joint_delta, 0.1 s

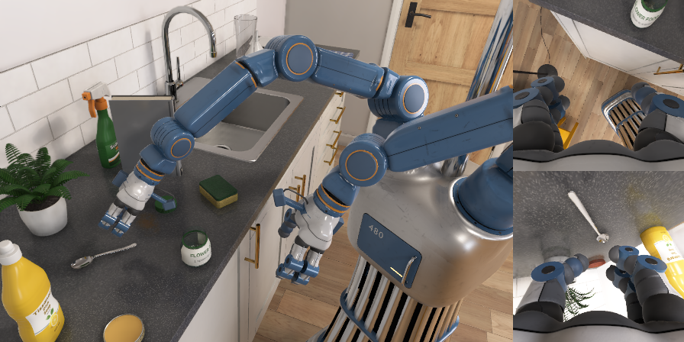R joints 7 57 -6 61 -27 18 -52, 753 -293 94, 66 -7 -75, 40 87 28, 23, tips 0 -24 116, 15 22 117, -15 21 117. L joints 8 36 32 109 118 -32 -59, 529 23 152, 40 -25 -88, -53 -85 0, 81, tips 0 53 116, 15 -51 118, -15 -51 118. Torso joints 253. Camera 866 394 662, -47 -68 -57, -83 56 2

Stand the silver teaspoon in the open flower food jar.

R494514481503501454526495t500502500i500499500m500499500 L500500500500500500500501t500500500i500500500m500500500
